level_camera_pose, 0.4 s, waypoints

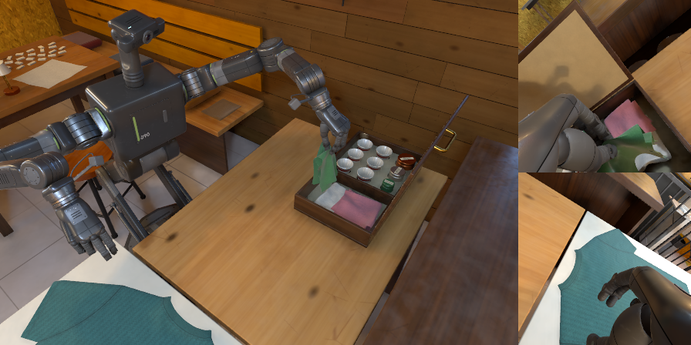R -394 696 522, 4 100 5, 66 1 -75, 44, tips 15 17 124, 24 76 125, 6 76 125, -10 40 66, -22 39 60. L 204 672 851, -1 100 -1, -77 0 64, 0, tips 16 -38 125, 18 -52 125, 6 -47 125, -10 -43 56, -22 -42 51. Base. Camera 899, -2 67 75, 100 2 0
R402674381504600505566501425044t500500500i500500500m500500500r500500500l500500500 L551668463499600499423500564000t500500500i500500500m500500500r500500500l500500500 B500500500

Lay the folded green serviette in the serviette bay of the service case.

R402674381504600505566501425045r500499499 L553668464499600499421500562000t503469486i501515493m499513492
